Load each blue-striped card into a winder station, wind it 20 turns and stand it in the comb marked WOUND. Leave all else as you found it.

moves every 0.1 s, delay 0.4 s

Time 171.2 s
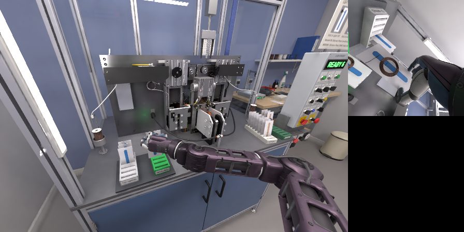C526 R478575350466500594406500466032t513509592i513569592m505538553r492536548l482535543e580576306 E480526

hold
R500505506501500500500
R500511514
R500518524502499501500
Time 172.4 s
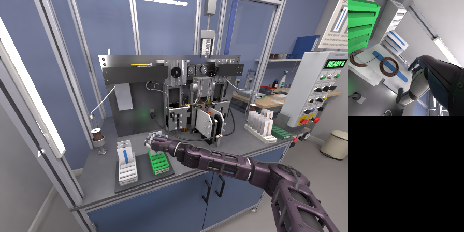C526 R478585365465496594406500465032t513509592i513569592m505538553r492536548l482535543e575586306 E480526

hold
hold
hold
hold
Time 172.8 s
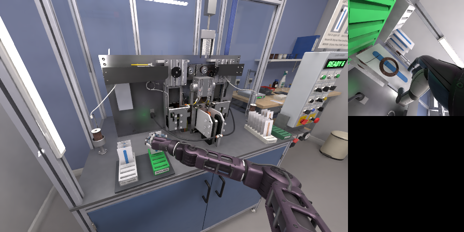C526 R477587368465495594406500465032t513509592i513569592m505538553r492536548l482535543e573588307 E480526

R500502499
R500504500499501500500
R499507500
R499509499
R499511498
R499511499
R499514499
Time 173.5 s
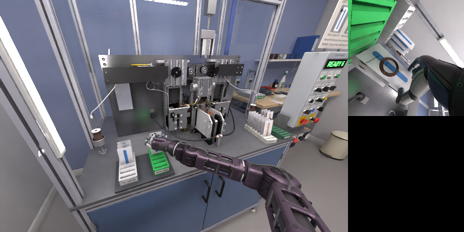C526 R477588369466496594406500466032t513509592i513569592m505538553r492536548l482535543e573589307 E480526

R499517499
R500515499
R499510499
R499505499
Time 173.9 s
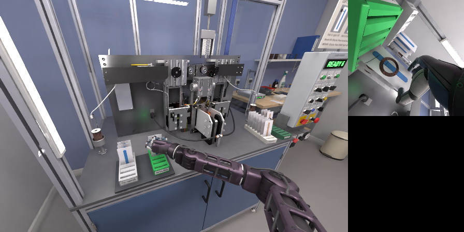C526 R477593369466496594406500466032t513509592i513569592m505538553r492536548l482535543e572593305 E480526

hold
hold
hold
Rm500500501
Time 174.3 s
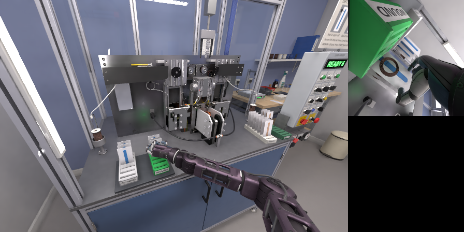C526 R477598369466496594406500466032t513509592i513569592m505538553r492536548l482535543e571597304 E480526

Rt500501502i500500502m500499504r500500501l501498502
Rt500497504i500504505m500498507r500498506l500499504
Rt500495504i500506505m500500505r500499504l500499504
Rt500494503i500506503m500500505l500499503
Rt499495502m500500504r500500502l500500501
R501499496t499495501i500501500l500500501
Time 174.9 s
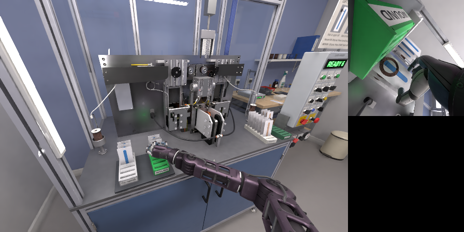C526 R477599369466496594406500466031t513509593i513569594m505537555r492535548l482534544e572597303 E480526

R503499490l500500501
R504500485r500500502
R504500484t499501500l500500501
R504499487t500502500l500500501
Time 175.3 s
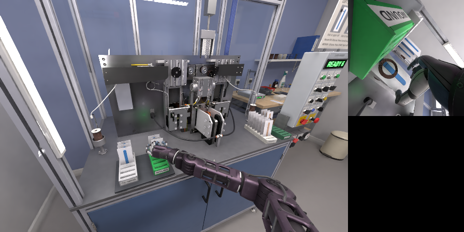C526 R477599368466496594406500466040t513503597i513576598m505536562r492534553l482533547e572597303 E480526

Rl501500502
hold
hold
hold
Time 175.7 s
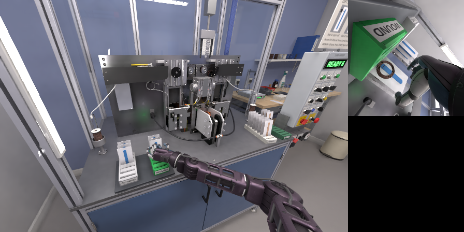C526 R479599363466496594406500466041t512502598i513576598m505536563r492534555l482533549e575598301 E480526

Rt500500499
R497499497499500499500t500504499i500496500
R495498493497499499500t501514499i502485498m500500498r500500499l500500498
R489498489495499498500t500504498i500497499m500500499r499500500l499500500
R480499485494499498500t501511499i501489498m500500498r500500499l500500499
R468500482496499498500t499494498i499506498m500500501r500500501l500500501
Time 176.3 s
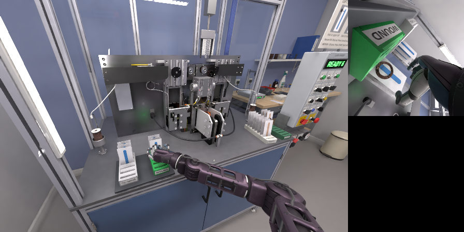C526 R479599363466496594406500466040t513503597i513575598m505536563r492534555l483533550e576597301 E480526

R458501481498499499500t500502500i500497498m500501500r500500499l501500500
R452501481t499493498i499508499m500500501r500500501l500500501
R452501481e459508514
R456504484499500500500t500495499
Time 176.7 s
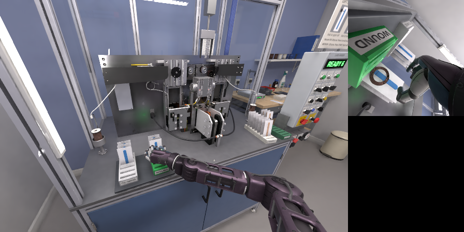C526 R473599358465503594406500465024t513514596i513564596m505536561r492534555l482533549e572594305 E480526

R463508489497500499500
R472511497
R482509505498500499500
R490506507
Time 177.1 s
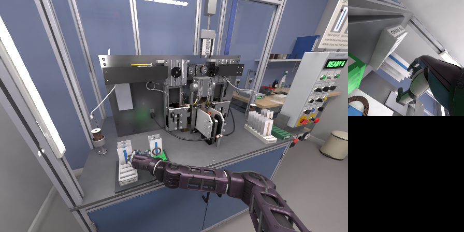C526 R455599351464504593407500464034t512508594i513571595m505537562r492534556l482533550e556597310 E480526

R496502504
hold
hold
hold
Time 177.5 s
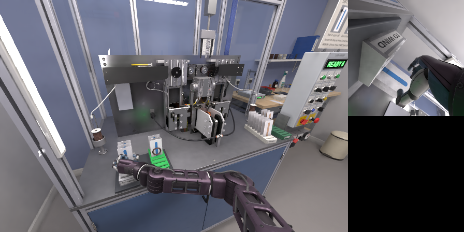C526 R446603351465507593406500465035t513506594i512572595m505536562r492534556l482533550e548599312 E480526

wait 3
R498499504499500500500
R497499508
R496499508
R496500505
R497500505
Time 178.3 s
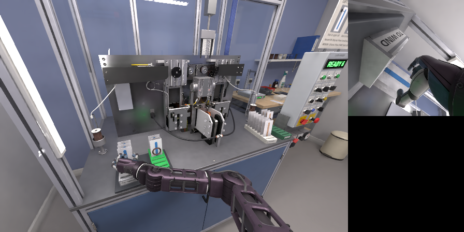C526 R445603352465507593406500465035t513506594i512572595m505536562r492534556l482533550e548599312 E480526

R498499505
R498499505
R497500504
hold
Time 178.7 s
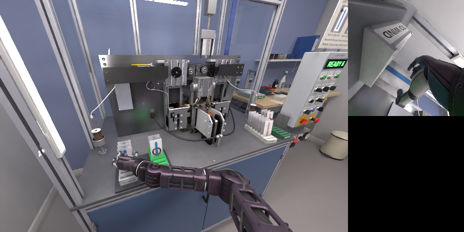C526 R444604355465508593407500464035t513506594i512572595m505536562r492534556l482533550e546598313 E480526

hold
hold
Rt500503500i500496500r500500499l500500499
Rt500506500i501493499m500500498r500500498l500500498
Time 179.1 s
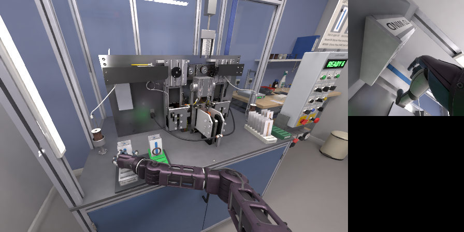C526 R443604357465508593407500465036t513506594i512573595m505536562r492534556l482533550e545598313 E480526

R499499499501500500500t500507500i501493499m500500497r500500497l501500498
R500499499502500500500t500506500i501495500l501500498
R500499499503500500500m500500497r500500498l501500498
R500499499503500501500i500497500r500500498l500500498
R500499498503500501500t500504500i500496499m500500497r500500498l500500498
R501498497503500501500
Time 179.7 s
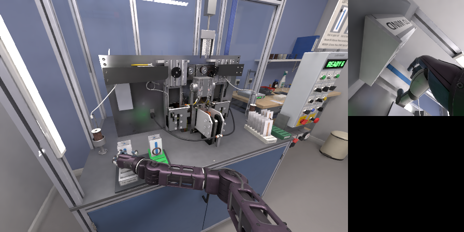C526 R443603357465508593407500464033t513507594i513570594m505537560r492534553l482533549e545598313 E480526

R501495497503500501500m500500497r500500498l500500498
R500489498
R499479498
R499468498m500501498r500501498l500501499
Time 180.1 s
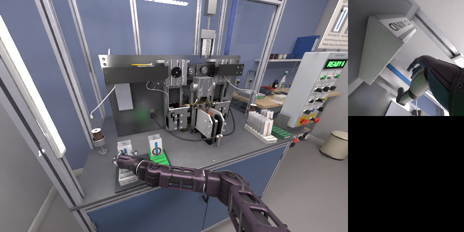C526 R443603356465504593406500465031t513509594i513569594m505537557r492534551l482533546e546600312 E480526

R503463494
R508463488
R514465479501500500500
R519467472501501500500r499501499l500501499
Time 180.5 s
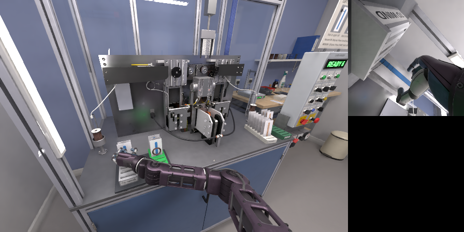C526 R444595356465502594406500465031t513509594i513569594m505537554r492534549l482533544e546596314 E480526

R519471471501501500500
R515478476e513485501
R509486485e508491500
R504494493e504495500
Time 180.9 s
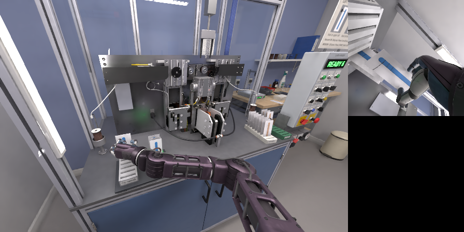C526 R449581349465501594406500465031t512509594i513569594m505538553r492535548l482534544e552586316 E480526

Re501498500
hold
R499499499
hold
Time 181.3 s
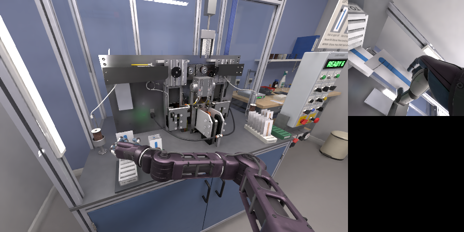C526 R453575343466500594406500466031t512509594i513569594m505538553r491535547l482535543e555583316 E480526

B500497500
B500491500
B501485500
B501480500
B502474500
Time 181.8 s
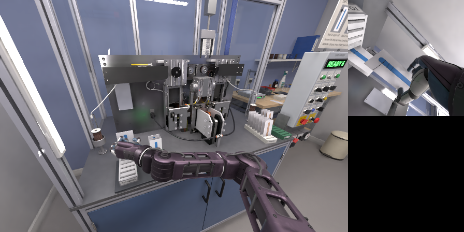C526 R454575342466500594406501466031t512509594i513569594m505538553r491535547l482535543e556582316 E480526

B502468500
B502462500
B502458500
B502454500
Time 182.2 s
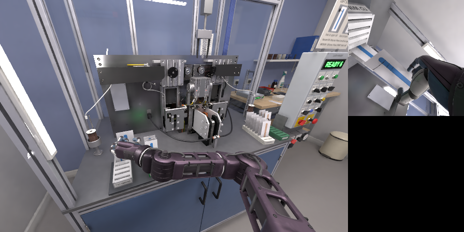C526 R454575342466500594406500466031t512509594i513569594m505538553r491535547l482535543e556582316 E480526

B503449500
B503445499
B503443499
B503439500
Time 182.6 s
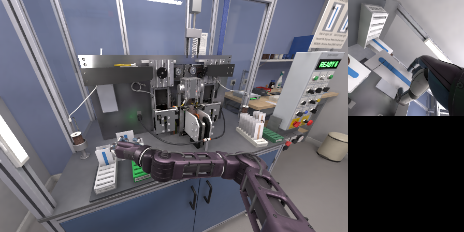C526 R454575342466500594406500466031t512509594i513569594m505538553r491535547l482535543e556582316 E480526

B503438500
B503436500
B504434500
B504434500
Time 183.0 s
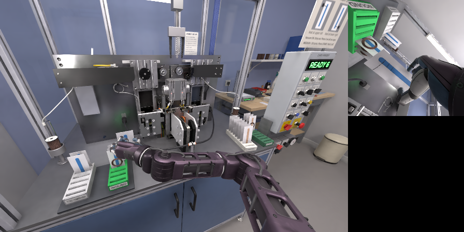C526 R454575342466500594406500466031t512509594i513569594m505538553r491535547l482535543e556582316 E480526

B503435499
B503436500
B503437500
B503437500
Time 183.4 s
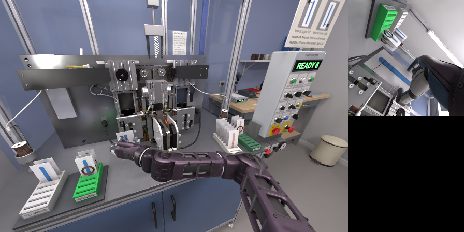C526 R454575342466500594406500466031t512509594i513569594m505538553r491535547l482535543e555582316 E480526

B503440500
B504442500
B503446499
B502451499
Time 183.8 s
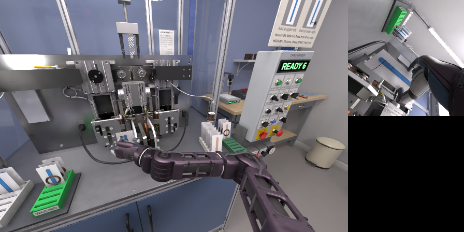C526 R453575342466500594406500466031t512509594i513569594m505538553r491535547l482535543e555582316 E480526

B502454500
B503459500
B502465500
B502469500
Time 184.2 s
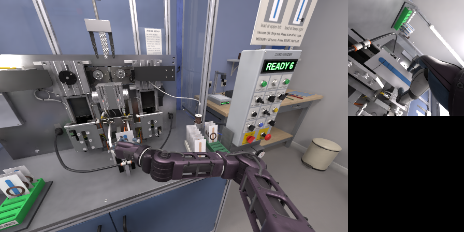C526 R453575342465501594406500465031t512509594i513569594m505538553r491535547l482535543e555582316 E480526

B501475500
B501481500
B501487500
B501493500
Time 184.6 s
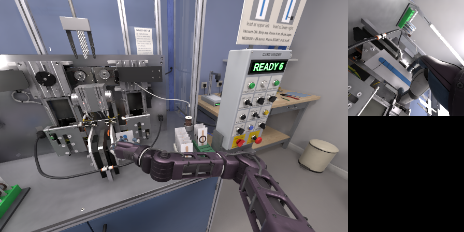C526 R453575342465501594406500465031t512509594i513569594m505538553r491535547l482535543e555582316 E480526

hold
hold
hold
hold
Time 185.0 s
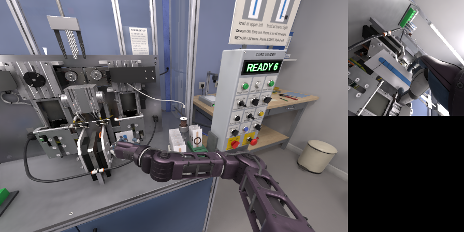C526 R453575342465500594406500465031t512509594i513569594m505538553r491535547l482535543e555582316 E480526

hold
hold
hold
R499500511501500500500
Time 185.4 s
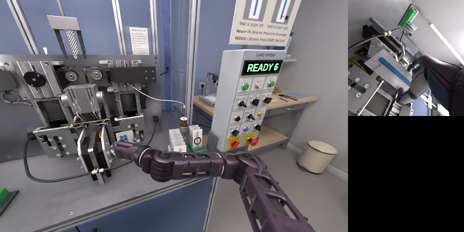C526 R454575342465500594406500465031t512509594i513569594m505538553r491535547l482535543e555582316 E480526

R498501524
R497504539502500501500
R496508547503500501500
R494517550
R491525547502500500500
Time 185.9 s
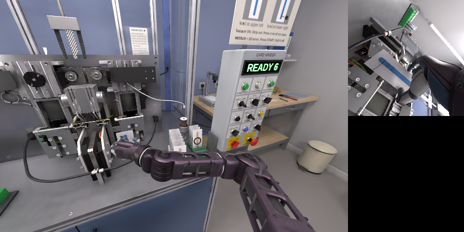C526 R453575345466500594406501466031t512509594i513569594m505538553r491535547l482535543e556582316 E480526

R489530541
R489529535
R489522529
R490514525
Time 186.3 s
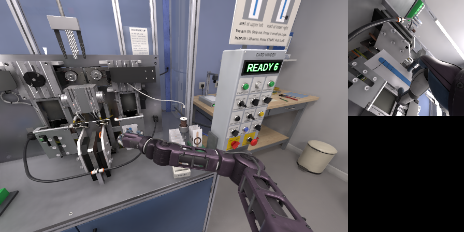C526 R452579364466497594406500466031t512509594i513569594m505538553r491535547l482535543e552585316 E480526

R490508522
R491504519
R494501511
hold
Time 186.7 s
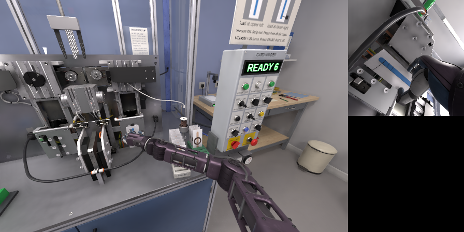C526 R447589378465496594406501465031t512509594i513569594m505538553r491535547l482535543e543591316 E480526

R500499499
R500499499
hold
hold
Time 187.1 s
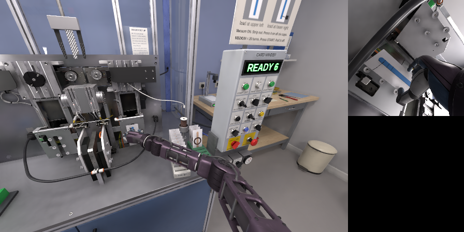C526 R445591385465496594406501465031t512509594i513569594m505538553r491535547l482535543e538590316 E480526

hold
R497499505
R495499511501501501500
R494499514
R495500512
R496499509
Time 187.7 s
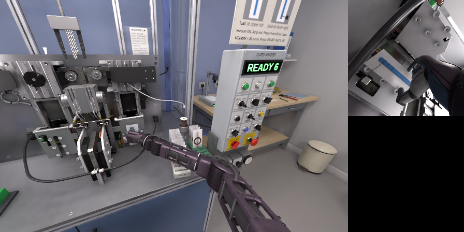C526 R445591385466496594406501466031t512509594i513569594m505538553r491535547l482535543e537590317 E480526

R497499506
R497499505
R497499504
R498499502
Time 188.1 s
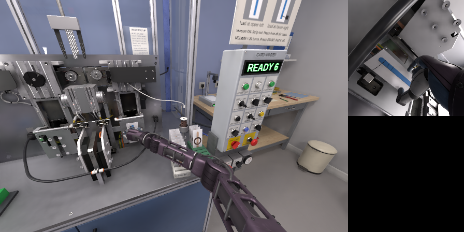C526 R443591391466495594406500466031t512509594i513569594m505538553r491535547l482535543e532590317 E480526

hold
hold
Rt501504500r500501500
Rt500502501i500499501m500500502r500500501l500500501
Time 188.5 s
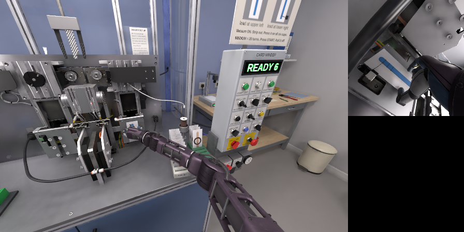C526 R442591393467495594406500467031t513509594i513569594m505538553r491535547l482535543e529589317 E480526

Rt500498502i500503502m500500505r500499503l501497503
Rt500496502i500506503m500498507r500498506l501498506
Rt499495502m500499507r500499504l500499504
Rt499494502i500504501l500500502
R500500501t499494502m500501503r500500502l500500501
R503500495t499494502l500500501
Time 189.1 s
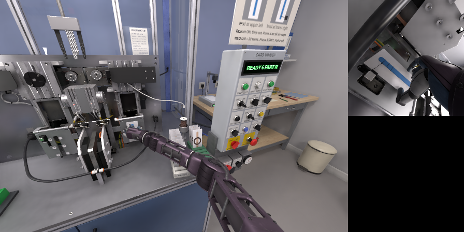C526 R442591393466495594406500466032t513509595i513569595m505537556r491535549l482533545e529589317 E480526

R506500488t499494502l500500501
R508498479499499500500t499497500r500500502l501500501
R509495473t500501499
R513489466498499499500t500502499
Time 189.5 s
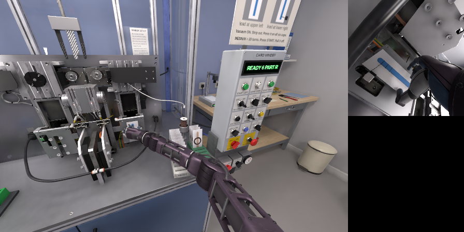C526 R442591393467495594406500467037t513506596i513575597m505537562r491534553l482533548e530589317 E480526

R519484461497499498500
R527475462t500501500
R533468466
R537464471499500500500
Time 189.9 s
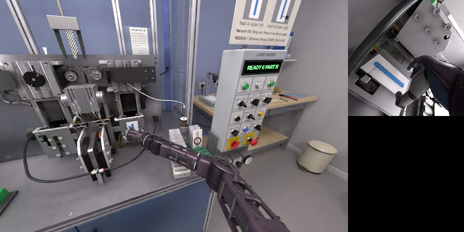C526 R446590382466497594406500466041t512503596i513575597m505537563r491534555l482533550e541589317 E480526

R539464474499501500500
R542466477500502500500
R545468481501503500500
R549471485500505500500
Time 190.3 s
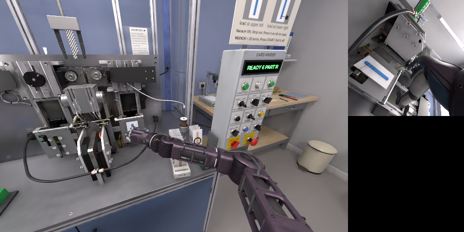C526 R459578369466500594406500466039t512504596i513575597m505537563r491534556l482533550e558580316 E480526

R551472487500506500500
R551473488500506500500
R552473489500506500500
R551474489500506500500
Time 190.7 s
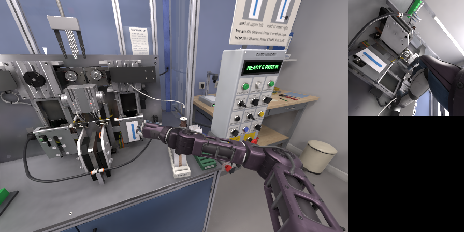C526 R477566361470500595405500470039t512504596i513575597m505537563r491534556l482533550e576570309 E480526

R551474489500506500500
R551474489501506500500
R551474490501507500500
R552475490500507500500
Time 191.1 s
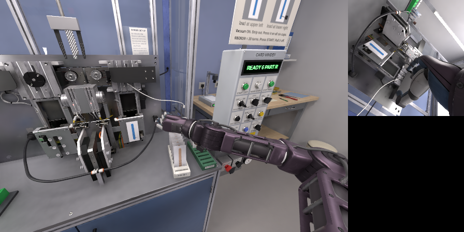C526 R498556357478500598402500478039t512504596i513575597m505537563r491534556l482533550e591563297 E480526

R551475490500506500500
R551476491500506500500
R551478493500507500500
R551481497500507500500e511508471
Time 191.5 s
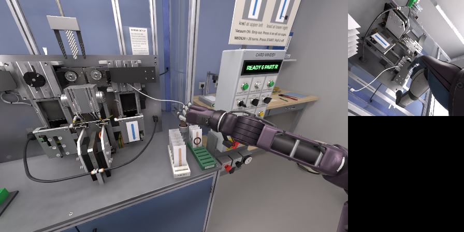C526 R519546353487500599401500487039t512504596i513575597m505537563r491534556l482533550e603561281 E480526

R553484501500507500500e508508474
R553487505500507500500e505509479
R553489508500508500500
R553493511500508500500
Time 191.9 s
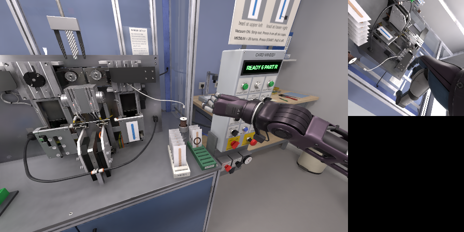C526 R540537351496500600400500496039t512504596i513575597m505537563r491534556l482533550e609563267 E480526

R554495514500508500500
R554496515500508499500
R555496516500508499500
R554497517500509500500
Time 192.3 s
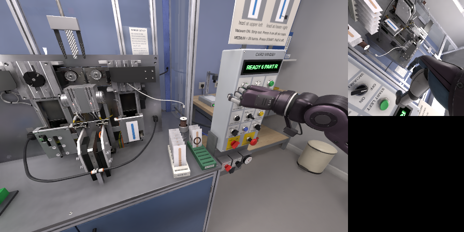C526 R563533354506500600400500506039t512504596i513575597m505537563r491534556l482533550e610566260 E480526

R554497517500509500500
R554497517500509500500
R552497516500508500500
R545497518500507500500
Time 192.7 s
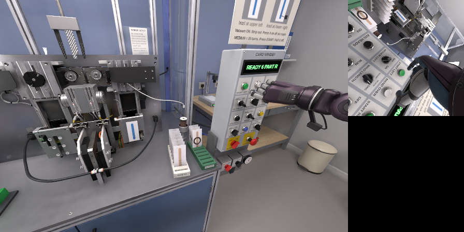C526 R585531360516500599401500516039t512504596i513575597m505537563r491534556l482533550e610566260 E480526

R535498521500506499500
R524498526
R513499528
R505500524500501500500
